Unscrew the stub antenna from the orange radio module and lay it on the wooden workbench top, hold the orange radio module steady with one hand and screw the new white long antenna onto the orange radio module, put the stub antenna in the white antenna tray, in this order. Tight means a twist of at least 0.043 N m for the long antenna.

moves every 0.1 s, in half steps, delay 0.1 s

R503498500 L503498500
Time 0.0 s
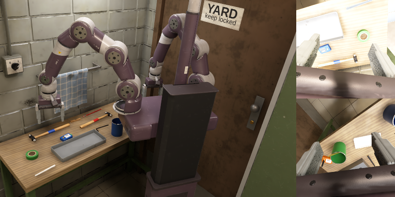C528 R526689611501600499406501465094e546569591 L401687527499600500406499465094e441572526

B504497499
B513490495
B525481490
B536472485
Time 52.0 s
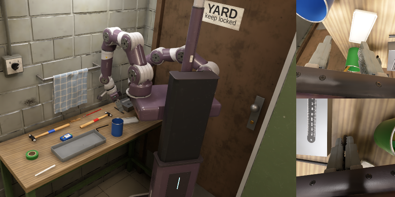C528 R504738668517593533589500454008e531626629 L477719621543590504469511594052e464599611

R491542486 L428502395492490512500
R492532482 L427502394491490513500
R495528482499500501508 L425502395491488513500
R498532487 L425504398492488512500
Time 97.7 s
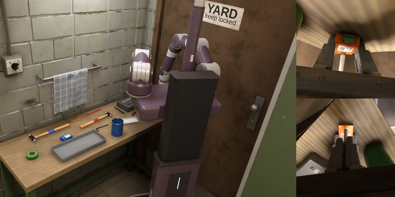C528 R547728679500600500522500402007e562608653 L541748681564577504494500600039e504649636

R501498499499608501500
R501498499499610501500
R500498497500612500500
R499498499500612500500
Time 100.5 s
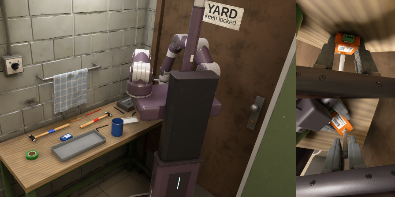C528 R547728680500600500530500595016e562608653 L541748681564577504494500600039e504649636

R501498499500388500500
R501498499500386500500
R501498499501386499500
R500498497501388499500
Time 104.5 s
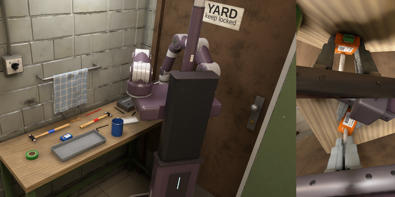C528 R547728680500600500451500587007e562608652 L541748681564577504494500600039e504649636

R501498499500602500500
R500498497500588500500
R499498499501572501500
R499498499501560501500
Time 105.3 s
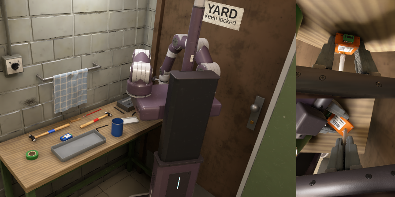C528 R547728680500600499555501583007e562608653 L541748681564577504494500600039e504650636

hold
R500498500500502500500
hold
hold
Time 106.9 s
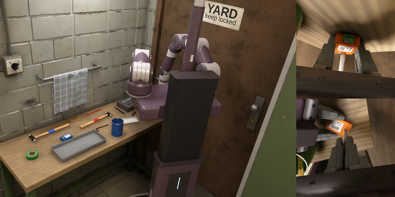C528 R547728680500600500578500562016e562608652 L541748681564577504495500600047e504650636

hold
L499496499
L490486499
L480474498
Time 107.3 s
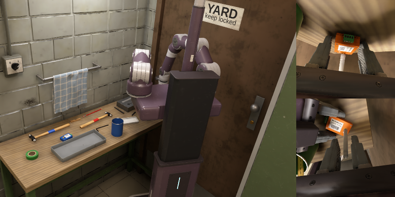C528 R547728679500600500578500562024e562608652 L540748681564577504494500600052e504649636

L466460496500500503500
R500496500 L454448493
R501484499500496500500 L449438491499500504500
R500470497500492500500 L446434485497500506500
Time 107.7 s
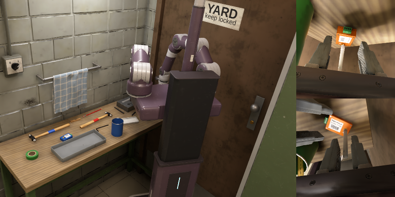C528 R547727680500600500578500562024e562608652 L532739680563578504494500600052e500641636

R500448497500486500500 L440430474499500510500
R496434496500480500500 L433430457499502513500
R481434491500466500500 L431428442498502514500
R463444482500450500500 L428426431496502519500
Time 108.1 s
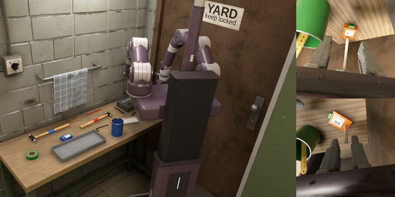C528 R546716679500600500570500572024e563600650 L519725674557582505494499600052e493623633

R437466471500428500500 L424428426496502519500
R417488464500412500500 L422434425496502519500
R406510460500404500500 L418442421495502520500
R404524457500400500500 L415448418497502521500
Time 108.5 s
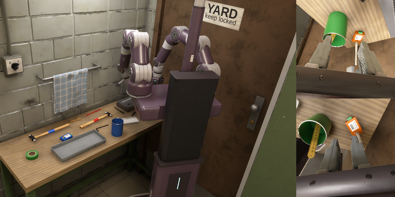C528 R532711673500600501521499598024e557595644 L502711659545589504494499600052e487603623

R405536458500400500500 L416454417495502520500
R409544460500400500500 L415456415495502520500
R414554461499400501500 L413462414495502520500
R421560462499402501500 L412466413498500520500
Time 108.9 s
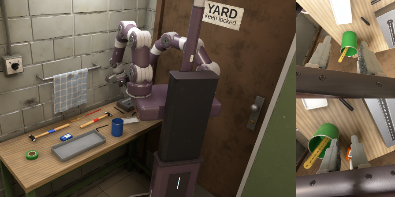C528 R512719665501600500450500587024e544604639 L484701642532595503494499600052e482588610

R434558469500414503500 L412470413497500521500
R448548476500430503500 L410474411495502520500
R473528488500460503500 L410482411495502520500
R493510496 L410492411497500521500
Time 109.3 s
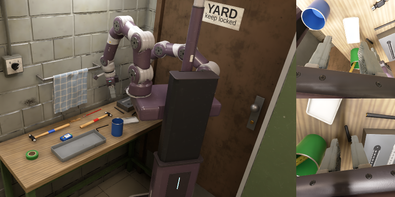C528 R499730659501600500411501546024e535618635 L464695624519598502494499600052e478580597

R501500499 L410504411497500521500
L410512414497500521500
R501498499501500501500 L422512425496500519500
L438510440496500516500
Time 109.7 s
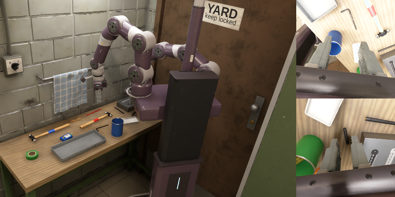C528 R498730659500600500410500544024e534619634 L445697606506600502494498600052e472579588

L466506463496500510500
hold
L500498497
hold
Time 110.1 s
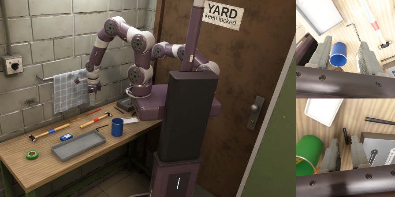C528 R498730659500600500410500544024e534619634 L439698600501600501494500600052e468579584

hold
hold
R507520507500500500497
R513544515500500500497
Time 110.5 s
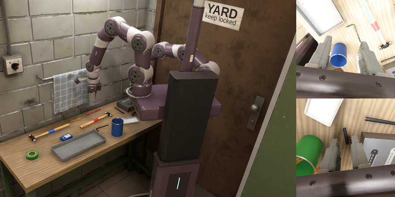C528 R498731659500600500410500544023e534619634 L439698600501600500494500600052e468580584

R515558519
R513562518
R510554512
R506542505
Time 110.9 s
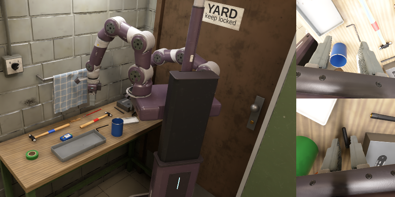C528 R501743663501600500410501544021e535630637 L439698600501600500494500600052e468579584

R504532501
R503524500
R501512499
R501502499
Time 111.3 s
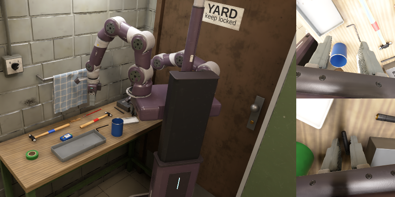C528 R501750664500600500410500544021e535638638 L439698600501600500494500600052e468579584

hold
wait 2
R503498497500500500479
hold
hold
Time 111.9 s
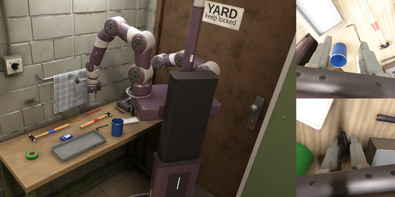C528 R501750663500600500410500544019e535638638 L439698600501600500494500600052e468580584

R503498500
hold
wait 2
R500482497500502500500
R498466493500506500500
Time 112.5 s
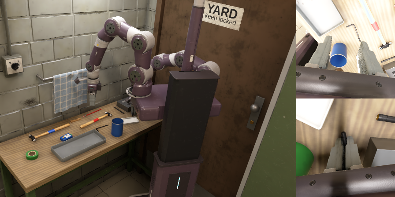C528 R501750663500600500410500544008e535638638 L439698600501600500494500600052e468580584

R492456479500512500500
R483456460500518500500
R472462439499524501500
R463468425499530501500
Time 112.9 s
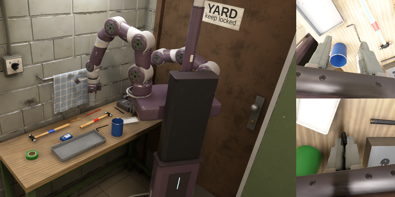C528 R498741658500600501415499553008e533629635 L439698600501600500494500600052e468580584

R460472417497532500500
R460474417499532499500
R466478425499530499500
R474482440499524501500
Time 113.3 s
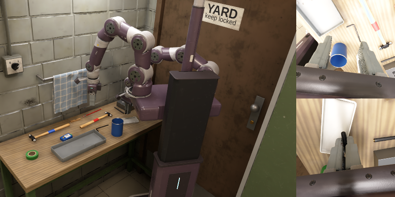C528 R490736641501600501430500571008e528623625 L439698600501600500494500600052e468580584

R485488467
R497496489499504501500
hold
hold
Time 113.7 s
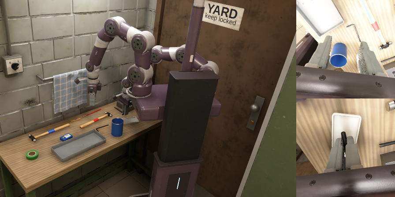C528 R487734635500600500436500577008e526621620 L439698600501600500494500600052e469579584

hold
hold
R513512504
R523528508
R532542510
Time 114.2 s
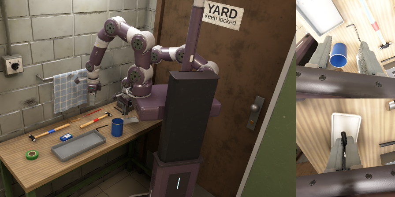C528 R488735635500600500436500577008e526622620 L439698600501600500494500600052e468579584

R530544512
R523542508
R513534504
R507524501
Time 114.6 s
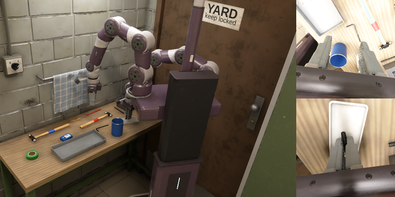C528 R493745638500600499436500577008e527629623 L439698600501600500494500600052e468579584

R503516500
R501508499
hold
hold
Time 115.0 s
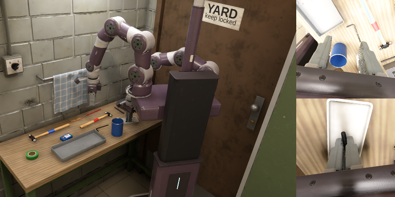C528 R494749638500600500436500577008e527633623 L439698600501600500494500600052e468580584

R501498499500500500514
hold
hold
hold
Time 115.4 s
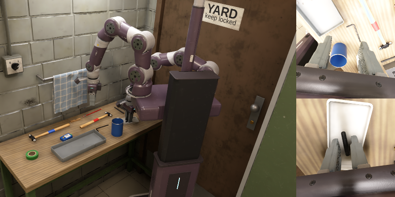C528 R494749638500600500436500577022e527633623 L439698600501600500494500600052e468580584

R503496500
R503490500
R503478500
R501456499
R501432499
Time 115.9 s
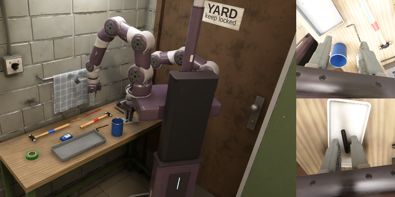C528 R494746638500600500436500577022e527631623 L439698600501600500494500600052e468580584

R503410497
R503398497
R501402499
R503420500
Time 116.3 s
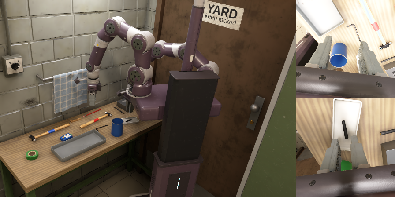C528 R493727638499600500436499577022e529614622 L439698600501600500494500600052e468580584

R503452500
hold
hold
hold
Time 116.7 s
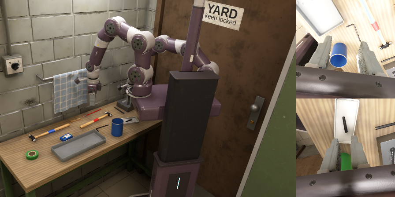C528 R494719638500600500436500577022e531606621 L439698600501600500494500600052e468580584

hold
hold
hold
hold
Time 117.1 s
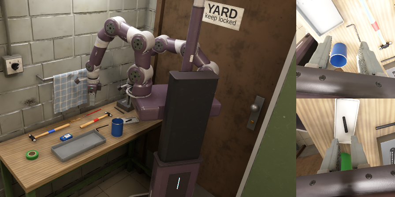C528 R494719638500600500436500577022e531606621 L439698600501600500494500600052e468580584

hold
hold
hold
hold
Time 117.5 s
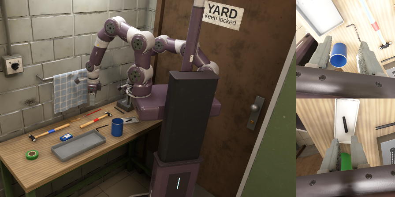C528 R494719638500600500436500577022e531606621 L439698600501600500494500600052e468580584

done
